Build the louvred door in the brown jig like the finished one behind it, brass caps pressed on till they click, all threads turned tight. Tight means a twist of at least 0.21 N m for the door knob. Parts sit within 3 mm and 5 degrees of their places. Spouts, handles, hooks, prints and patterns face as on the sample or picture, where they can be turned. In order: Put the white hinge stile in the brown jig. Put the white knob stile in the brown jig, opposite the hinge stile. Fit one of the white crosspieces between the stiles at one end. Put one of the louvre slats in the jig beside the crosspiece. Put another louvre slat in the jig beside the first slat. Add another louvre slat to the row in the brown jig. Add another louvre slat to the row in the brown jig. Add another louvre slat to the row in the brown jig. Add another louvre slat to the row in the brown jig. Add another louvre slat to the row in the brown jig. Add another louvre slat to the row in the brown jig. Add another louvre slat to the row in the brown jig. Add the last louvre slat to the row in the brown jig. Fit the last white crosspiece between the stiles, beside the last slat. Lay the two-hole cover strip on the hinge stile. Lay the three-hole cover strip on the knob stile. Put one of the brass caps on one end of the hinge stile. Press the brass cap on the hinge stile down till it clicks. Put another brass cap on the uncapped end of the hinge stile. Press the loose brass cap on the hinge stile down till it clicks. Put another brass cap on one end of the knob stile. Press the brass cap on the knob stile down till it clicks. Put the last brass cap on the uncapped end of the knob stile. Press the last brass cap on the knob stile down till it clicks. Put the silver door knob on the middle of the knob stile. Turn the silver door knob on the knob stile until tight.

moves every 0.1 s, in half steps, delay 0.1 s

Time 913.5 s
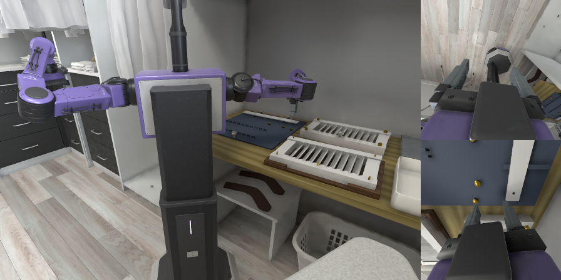C524 R622613592499600499550501587053e602556511 L334567496500600500555500584094e364549427

R459518626502522500500
R464532610502520500500
R470544587504516500500
R479552558
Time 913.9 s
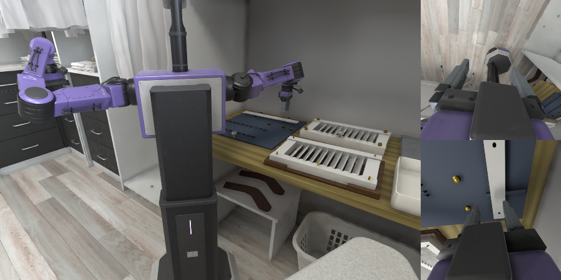C524 R616616611500600499561501580053e593543533 L334567496500600500555500584094e364549427

R487552533502506500500
R495540514
hold
hold
